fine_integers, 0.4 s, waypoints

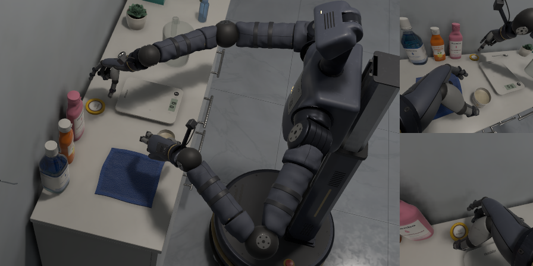R 765 36 109, 29 45 -84, 84 -54 0, 59, tips 15 -4 124, 16 97 125, 7 44 74, -10 40 66, -22 39 59. L 502 210 126, 0 -68 -74, -100 0 0, 84, tips 15 3 124, 24 -97 126, 6 -96 125, -10 -41 66, -22 -39 60. Camera 344 1295 1632, 3 -61 -79, -97 -20 12
76540,3571,10885,-24446,-13388,-7117,5948,1535,-415,12404,1552,9711,12493,651,4354,7411,-973,4044,6568,-2163,3921,5917,50248,21034,12597,17849,-17894,6967,8415,1490,274,12438,2380,-9655,12573,583,-9628,12524,-965,-4063,6614,-2155,-3897,5984

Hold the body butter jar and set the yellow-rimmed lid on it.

78223,4752,5141,-24447,-12734,-7681,5969,1537,-439,12398,1556,9731,12490,652,4355,7421,-974,4045,6580,-2148,3917,5955,50583,18277,8087,16764,-16707,8307,8446,1504,300,12393,2376,-9653,12513,584,-9646,12524,-967,-4067,6619,-2099,-3895,5967
